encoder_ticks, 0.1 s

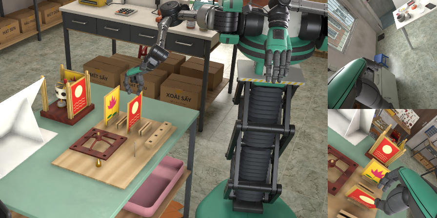R joints 101 130 -115 130 39 -95 113, 157 -582 191, 1 0 -100, -33 -94 0, 22, tips 15 28 124, 24 65 126, 6 66 125, -10 40 66, -22 40 60. L joints 117 8 -88 81 -101 89 -106, 488 -92 483, 0 0 -100, -100 0 0, 96, tips 15 12 123, 21 -106 124, 4 -106 125, -13 -107 122, -28 -104 102. Torso joints 363. Base. Camera 1775 -303 1056, -86 -8 -50, -11 99 3
3203,3532,741,3525,2497,966,3330,22,15,28,124,24,65,126,6,66,125,-10,40,66,-22,40,60,3380,2134,1052,2973,897,3063,838,96,15,12,123,21,-106,124,4,-106,125,-13,-107,122,-28,-104,102,363,0,0,2048

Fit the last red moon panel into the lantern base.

3198,3512,697,3512,2479,990,3366,15,15,33,124,24,61,126,6,62,125,-10,40,66,-21,40,60,3379,2133,1052,2972,897,3063,838,96,15,12,123,21,-106,124,4,-106,125,-13,-107,122,-28,-104,102,363,0,0,2048
